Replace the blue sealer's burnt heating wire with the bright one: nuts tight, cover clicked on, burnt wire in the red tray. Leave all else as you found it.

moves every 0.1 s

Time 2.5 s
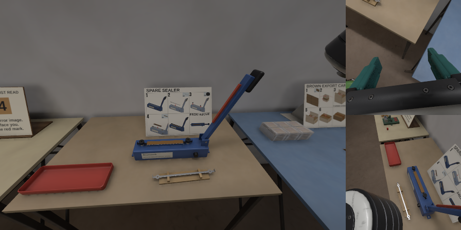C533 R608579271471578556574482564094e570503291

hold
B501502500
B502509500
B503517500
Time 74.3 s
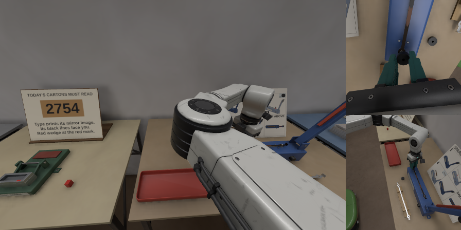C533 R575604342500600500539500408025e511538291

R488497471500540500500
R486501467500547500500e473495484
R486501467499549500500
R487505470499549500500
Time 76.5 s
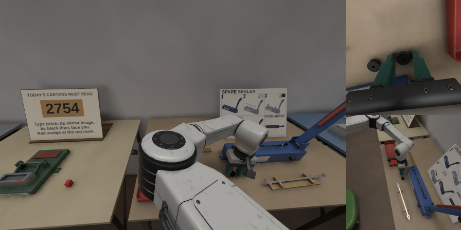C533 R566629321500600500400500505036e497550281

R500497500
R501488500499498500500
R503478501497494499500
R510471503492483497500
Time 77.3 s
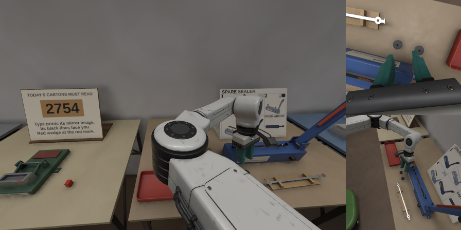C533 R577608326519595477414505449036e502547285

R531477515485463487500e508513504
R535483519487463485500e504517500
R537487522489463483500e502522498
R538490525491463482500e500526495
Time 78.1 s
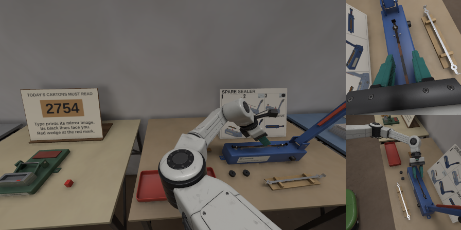C533 R605601345575566501501500400036e506565283

R510519507499490495500
R503521502500496498500
R501519500
R500511500
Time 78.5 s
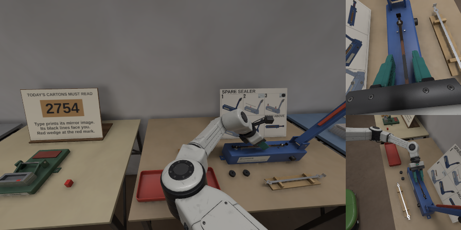C533 R607609346577564505507500400036e507572281

hold
hold
hold
R500500499500500500464
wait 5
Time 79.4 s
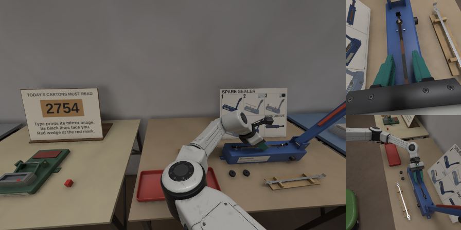C533 R607609346577564505507500400036e507573281

hold
hold
hold
hold
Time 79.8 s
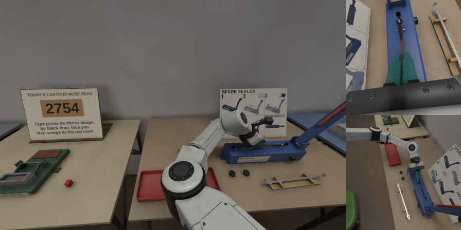C533 R607609346577564505507500400006e507573281

hold
hold
R500496500
R500488500
R496480499
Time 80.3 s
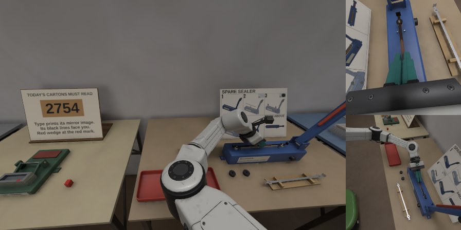C533 R607607346577564505507500400006e507572281

R488475495
R476479490e477488489
R462488485500499500500e468494479
R453496482500498500500e464502470
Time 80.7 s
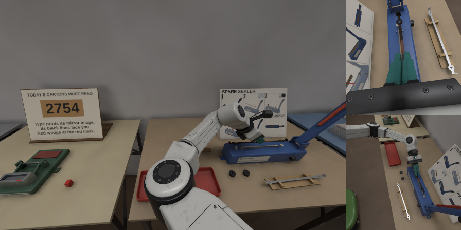C533 R597599342576564506508500400006e497568277

R450500480500498500500e465505466
R450500480500498500500e468505465
R450500480e471505464
R450501481499499500500e473504463
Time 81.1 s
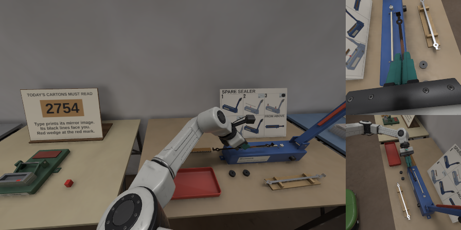C533 R576599334576564509511501401006e483570261

R450501481499498500500e476503463
R450502481500498500500e478504461
R450503480500498500500e481504461
R450504480e484505462
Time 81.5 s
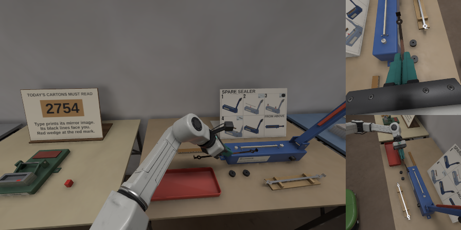C533 R554600326576564512515501401006e474572245

R450504481499498500500e486503464
R450505481e488502465
R451506481500498500500e490501467
R457505484
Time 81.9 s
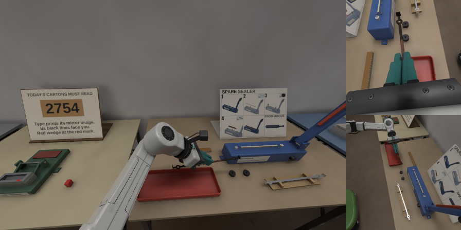C533 R533602317576564514517500402006e469573229

R467504487500499500500
R480502492
R491501496
hold
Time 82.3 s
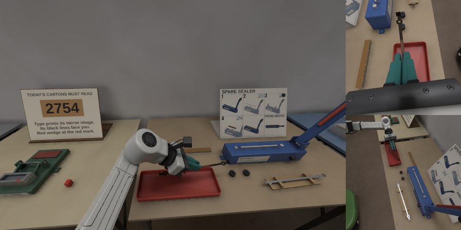C533 R523603313576564514518500402006e467573223

hold
hold
hold
R493504499
R485510498
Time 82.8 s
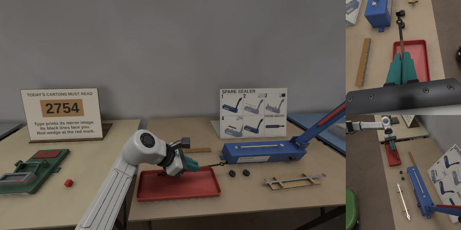C533 R521605313576564514518500402006e467573223

R476517496500499500500
R471523495
R471529494e502507493
R477533495500500501500
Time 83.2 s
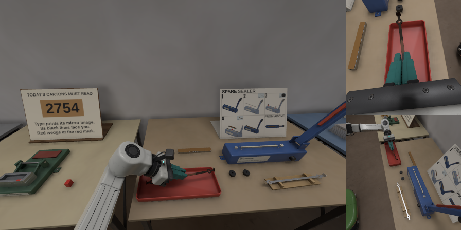C533 R509615311576564515519500402006e468577220

R488532498
R496528499
R500520500
R500513500
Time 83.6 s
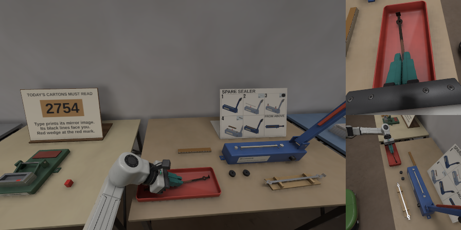C533 R507626311575564515519500402006e471582220

R500506500
hold
hold
R500500500500500500536
hold
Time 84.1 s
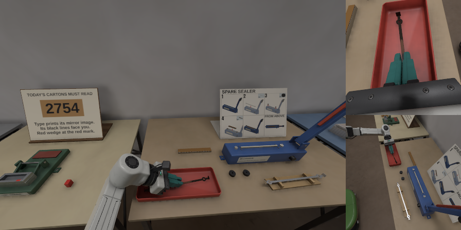C533 R507627311575564515519500402006e471583220

hold
hold
hold
hold
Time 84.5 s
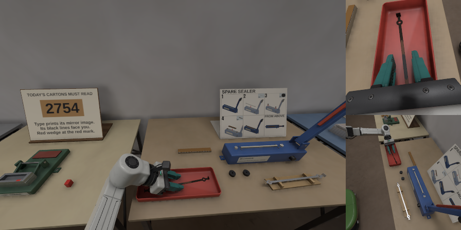C533 R507627311575564515519500402039e471583220

hold
hold
R500497500
R500487500
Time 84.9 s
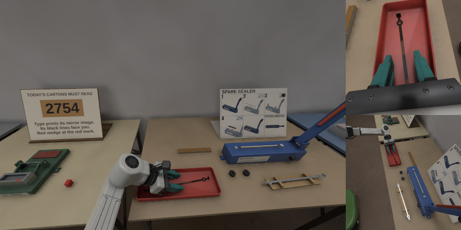C533 R507626311575564515519500402042e471582220

R502475500e493487499
R509464500e492483499
R519460500e493484500
R535472501500501499500e497493502
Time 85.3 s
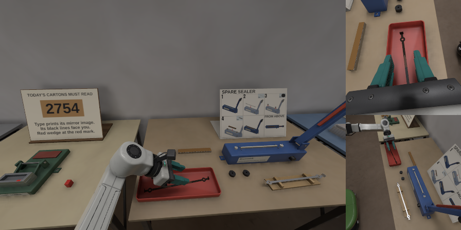C533 R513612311575565515519500402042e468577219

R549488501e502503506
R556496501500501498500e505508509
R556497502500501498500e506508512
R555498502e507508515
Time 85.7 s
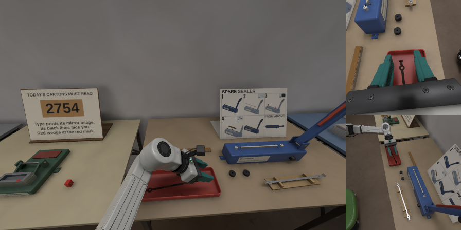C533 R536610312576563513518500402042e470578223

R555497502501501499500e507506518
R555497501501501498500e508506520
R556498501500501498500
R556498501500501499500
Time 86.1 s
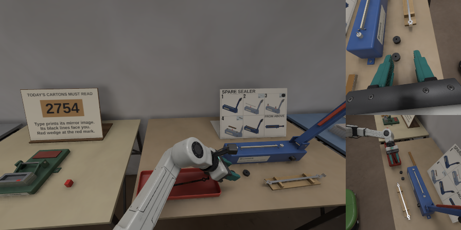C533 R560609312578562512516500401042e473581232

R555498501500501499500
R555497502501501499500e514501531
R555497502501501499500e515499533
R555498501500501499500e518499535
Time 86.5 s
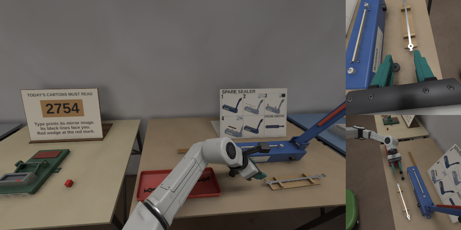C533 R584608313579561511514500401042e479582246

R555498501500501498500e521499536
R555497502
R555497502501501499500
R555497502501501499500
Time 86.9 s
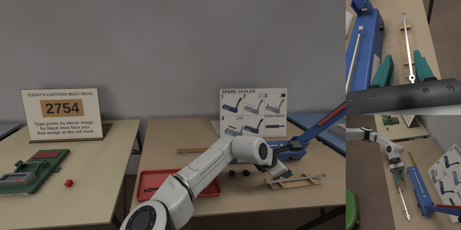C533 R608607314580559510512500401042e490581262

R555498502e533496535
R554498502500500499500e535494534
R551498502500501499500e535495531
R542498501e531497524
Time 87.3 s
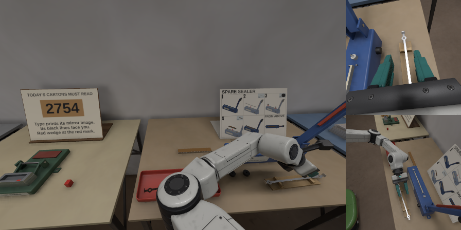C533 R630607314581558509511500401042e505579276

R531498501501500499500e523497516
R516499501
R505500501
hold
hold
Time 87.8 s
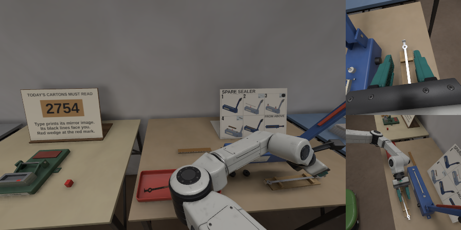C533 R636606315581557509511500401042e511578281

R504510500500500500484
R509521501
R512530501
R511533501e512517496
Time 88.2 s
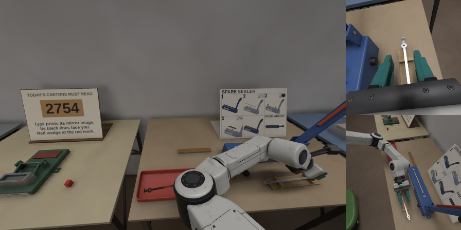C533 R639614315581558509511500401042e515583280

R507529500e508515495
R502521500e504511495
R500511500
hold
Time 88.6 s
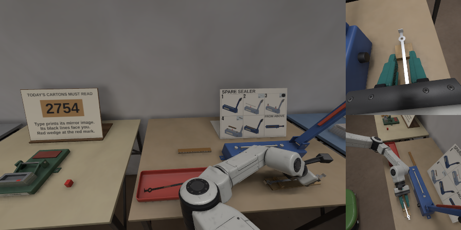C533 R641623315581557509511500401026e517588278

hold
hold
R500500500500500500474
hold
hold
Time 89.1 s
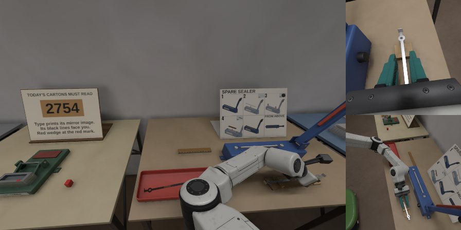C533 R641624315581557509511500401022e517588278

hold
hold
hold
hold
hold
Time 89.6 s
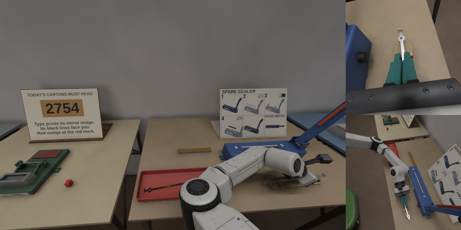C533 R641624315581557509511500401006e517588278

R499494501
R499483502
R496470505
R493460510e493477511
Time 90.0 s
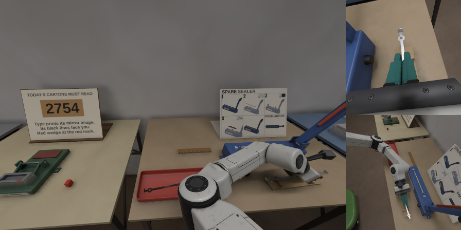C533 R640617316581557510511500401006e516585280

R487458518500501500500e492475510
R482462527
R476474535500501500500
R472488539500502500500
